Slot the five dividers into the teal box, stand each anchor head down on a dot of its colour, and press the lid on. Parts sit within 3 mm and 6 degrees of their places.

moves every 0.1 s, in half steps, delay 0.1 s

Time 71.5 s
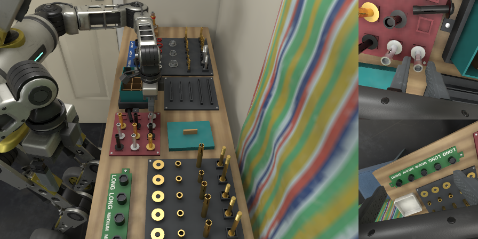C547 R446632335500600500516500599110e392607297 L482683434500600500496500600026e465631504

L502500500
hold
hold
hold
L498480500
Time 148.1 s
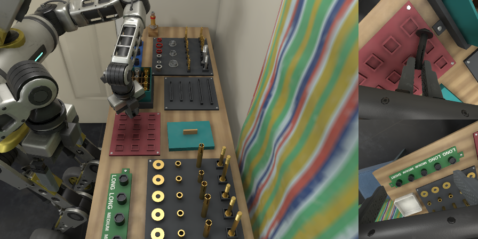C547 R446632335500600500516500599110e392607297 L467684425513597519575478563013e467607483

L512488488481482475500e495480509
L512490488481484477500e495482507
L512492488479484477500
L512492488479484477500
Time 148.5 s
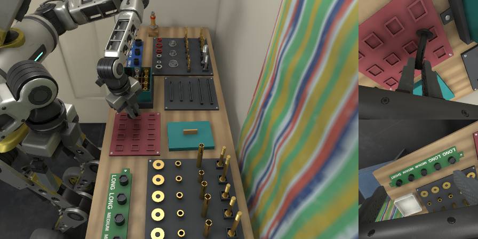C547 R446632335500600500516500599110e392607297 L470682422530595506561476575013e466604485

L514490488479484477500
L514492488480482475500
L512494488481482475500
L510494489481484477500
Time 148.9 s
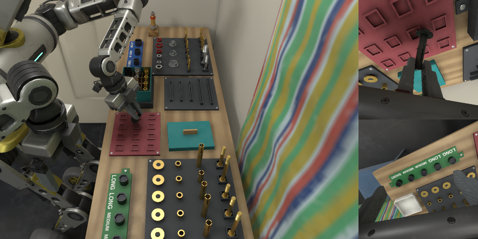C547 R446632335500600500516500599110e392607297 L473680419547588497546479586013e466604484

L509494491481484477500
L509496491480482475500
L509498491480482475500
L509498493479484477500
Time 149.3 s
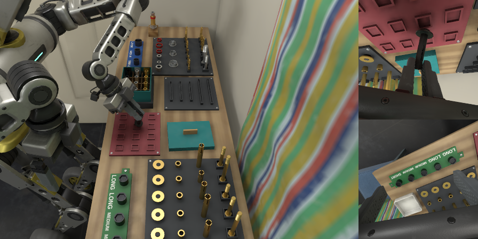C547 R446632335500600500516500599110e392607297 L475679417563577491531486594013e467606480

L507498495481484477500
L505500497481484477500
L503500496483486479500
L500504498488490486500
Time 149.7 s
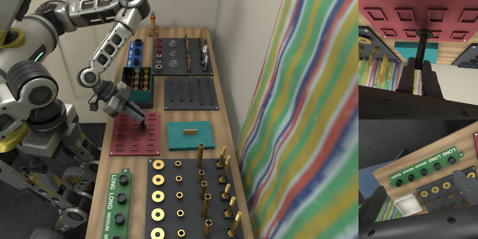C547 R446632335500600500516500599110e392607297 L476679416577563489518496598013e468610475

L500508498493494491500
hold
hold
L500500500
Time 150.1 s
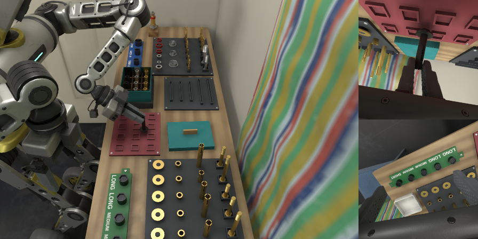C547 R446632335500600500516500599110e392607297 L476680415581558489514500599013e468612472

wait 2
L500504500
L500510502
L500512500
L500510500
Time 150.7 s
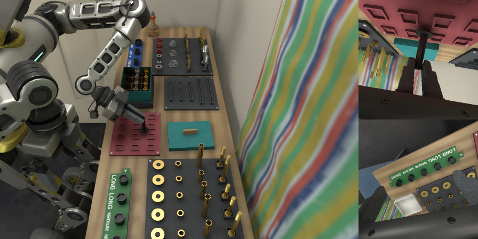C547 R446632335500600500516500599110e392607297 L476681415580558489514500599013e469614472

hold
L500502500500500500513
hold
hold
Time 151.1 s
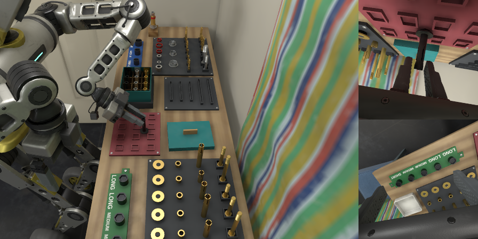C547 R446632335500600500516500599110e392607297 L476682415581558489514500599026e469614472

hold
L500500500500500502500
L500498500501498508500
L502496502500496516500
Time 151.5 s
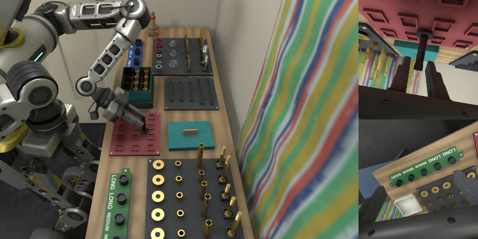C547 R446632335500600500516500599110e392607297 L476682415579560490513500599026e469614473

L502496502500496524500
L502496500501494531503
L502494500501494535500
L500492500501494536500
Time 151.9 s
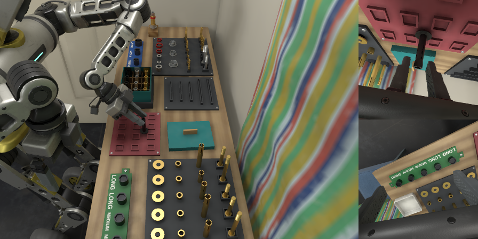C547 R446632335500600500516500599110e392607297 L477681416564576493509501600029e468611480

L500490500503494537500
L500490500503494535500
L500492500501494535500
L500492500501494536500
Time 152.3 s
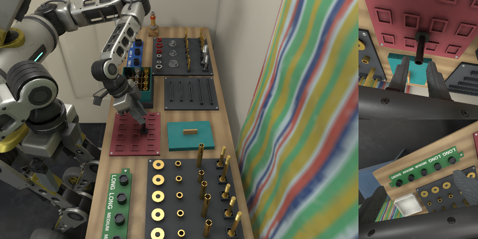C547 R446632335500600500516500599110e392607297 L477679416541591497504502600029e468610486

L500490502501494536503
L498490500501494535500
L498490500501492535500
L498488500501494533500
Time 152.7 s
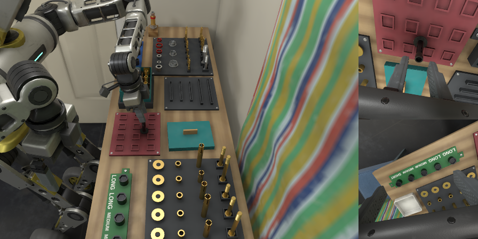C547 R446632335500600500516500599110e392607297 L476677416515599499498501600032e468612487

L498490500502496527500
L498494500501496518500
L500496500500498510500
hold
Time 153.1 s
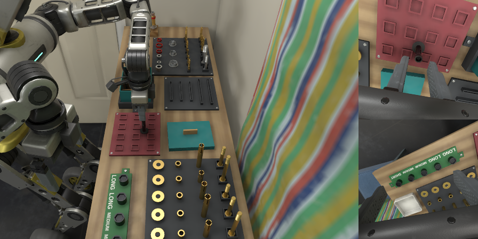C547 R446632335500600500516500599110e392607297 L476675416500600500495500600032e468614487

hold
hold
L498518500500500498494
L498536502
L500538502
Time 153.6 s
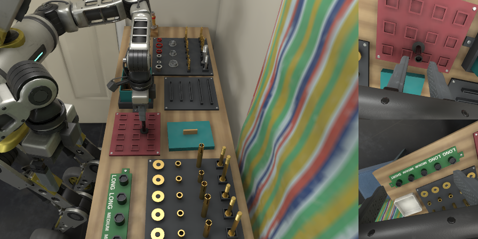C547 R446632335500600500516500599110e392607297 L476677416501600500496500600026e469616487

L502530500
L500518500
hold
hold
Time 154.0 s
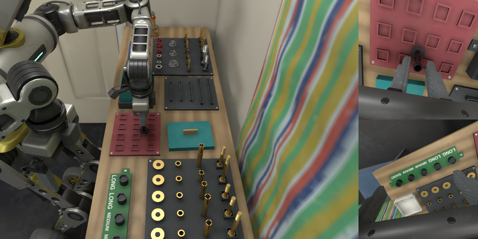C547 R446632335500600500516500599110e392607297 L476683416501600500496500600026e469618487

L502498500500500500482
hold
L500500500
hold
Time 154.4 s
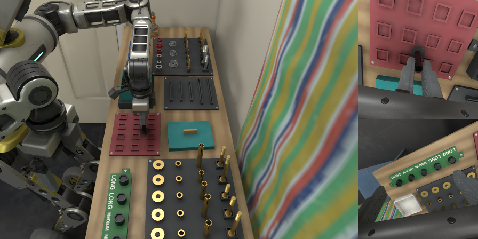C547 R446632335500600500516500599110e392607297 L476683416501600500496500600013e469618487

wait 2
L500480500e498484500
L497458504e495472505
L487448522
L475446547498500500500
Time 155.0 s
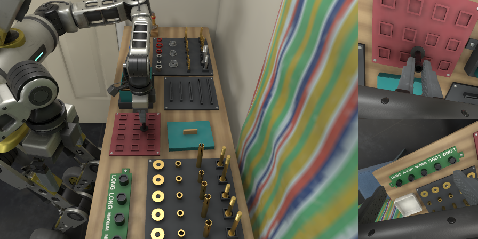C547 R446632335500600500516500599110e392607297 L475677417501600500496500600013e468613489

L468452566496500501500
L460460575
L458466581498500502500
L458466581498500500500
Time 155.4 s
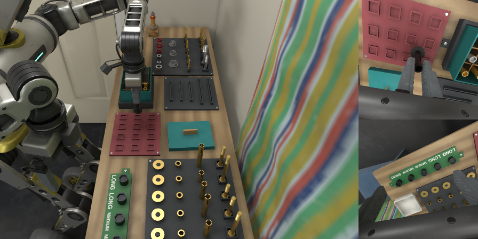C547 R446632335500600500516500599110e392607297 L468667431501600498496502600013e462610507

L458466581498500500500
L458466579498500502500e445494583
L463476571498500502500e445498573
L469490560
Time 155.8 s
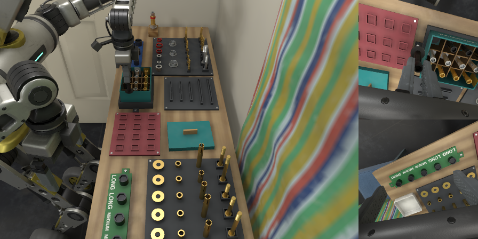C547 R446632335500600500516500599110e392607297 L459660449501600495496505600013e450609525

L483508536
L494522513
L498520502
L500508500498500500500
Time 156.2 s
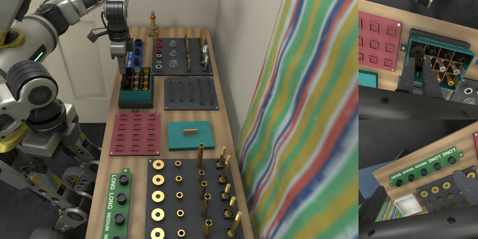C547 R446632335500600500516500599110e392607297 L455662456501600495496505600013e447611530

hold
hold
hold
L502502498501500506500
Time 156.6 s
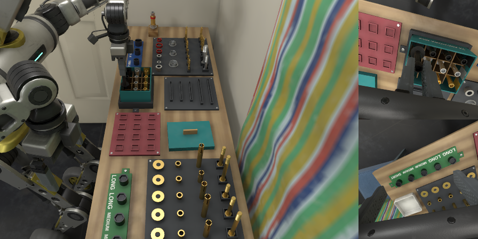C547 R446632335500600500516500599110e392607297 L455663456501600494496506600013e446612530

L506504499500502512500
L506506501500502514500
L506508501500500512500
L502518498501500506500
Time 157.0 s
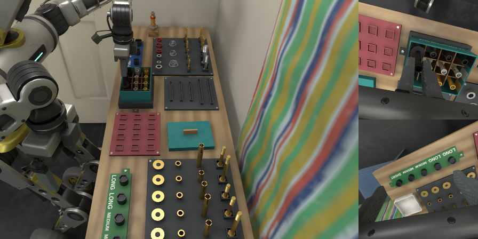C547 R446632335500600500516500599110e392607297 L456664455492600494496505600013e448613529

L500532498
L500540498
L500544500500500500500
L500544500
